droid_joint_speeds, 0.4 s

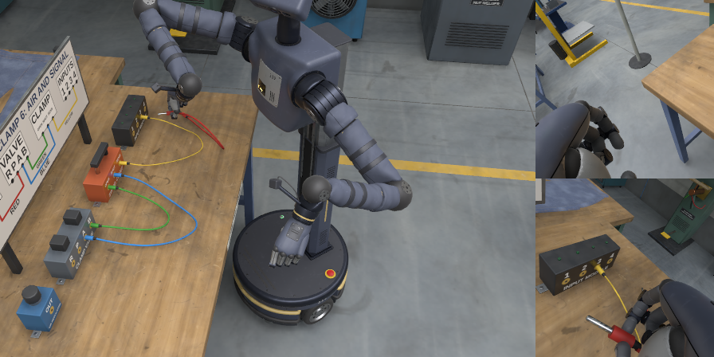R joints 112 34 -120 132 -88 104 23, 375 -227 206, 24 -6 -97, -25 -97 0, 2, tips 18 34 106, 19 57 108, 6 46 62, -10 43 55, -22 42 51. L joints -24 54 45 127 53 -84 46, 400 481 217, 14 -19 -97, -82 -58 -1, 14, tips 17 -26 106, 17 -68 108, 6 -44 74, -10 -40 66, -22 -39 59. Torso joints 786. Base. Camera 863 1166 1366, -37 -59 -72, -84 54 0

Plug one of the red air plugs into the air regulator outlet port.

[0.00, 0.00, 0.00, 0.00, 0.00, 0.00, 0.00, 1.00, 0.000, 0.000, 0.000, 0.000, 0.000, 0.000, 0.000, 0.000, 0.000, 0.000, 0.000, 0.000, 0.000, 0.000, 0.000, 0.00, 0.00, 0.00, 0.00, 0.00, 0.00, 0.00, 0.85, 0.000, 0.000, 0.000, 0.000, 0.000, 0.000, 0.000, 0.000, 0.000, 0.000, 0.000, 0.000, 0.000, 0.000, 0.000, 0.000, 0.000, 0.000, 0.628]
